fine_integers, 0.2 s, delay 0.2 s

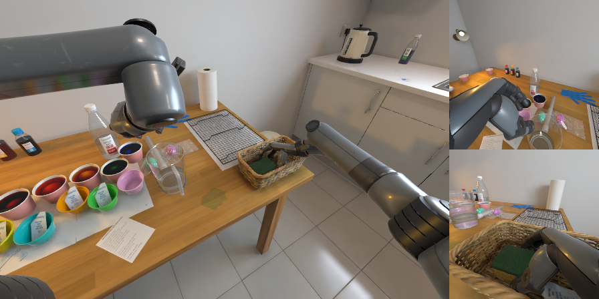R 681 -6 34, -37 45 -81, 69 72 9, 65, tips 17 6 124, 27 87 125, 6 87 125, -13 41 67. L 461 298 299, 57 11 -81, 7 -99 -8, 31, tips 17 -23 123, 26 -70 125, 6 -70 124, -13 -41 67. Camera 133 21 548, 75 19 -64, 25 -97 0
68129,-578,3413,-9234,-24026,-4042,6450,1692,587,12373,2723,8709,12501,560,8665,12488,-1314,4057,6658,46119,29769,29945,-28992,-624,-9142,3078,1663,-2299,12330,2566,-7043,12470,560,-7011,12429,-1315,-4072,6681

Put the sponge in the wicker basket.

68156,-617,3706,-9235,-24024,-4044,7105,1701,372,12352,2738,8960,12480,560,9241,12393,-1316,4059,6633,46117,29772,29946,-28992,-628,-9143,3107,1661,-2310,12330,2614,-7101,12448,560,-7071,12428,-1336,-4039,6613
